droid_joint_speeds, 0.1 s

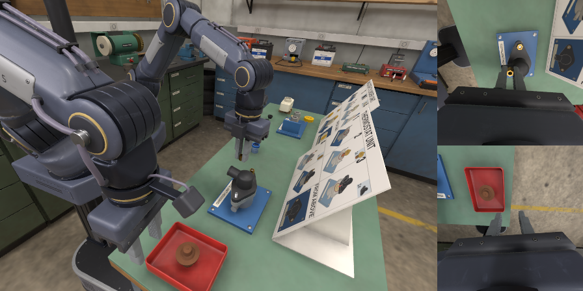R joints 15 23 7 89 -25 68 1, 478 -336 171, 0 0 -100, 0 -100 0, 36. L joints -32 52 -10 64 -10 73 102, 549 -8 157, 0 0 -100, 95 -30 0, 12. Torso joints 530. Camera 642 -484 493, -27 80 -54, 93 36 6

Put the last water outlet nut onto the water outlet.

[0.00, 0.00, 0.00, 0.00, 0.00, 0.00, 0.00, 0.67, -0.30, 0.47, -0.35, -0.66, 0.41, 0.29, 1.89, 1.00, 0.000]
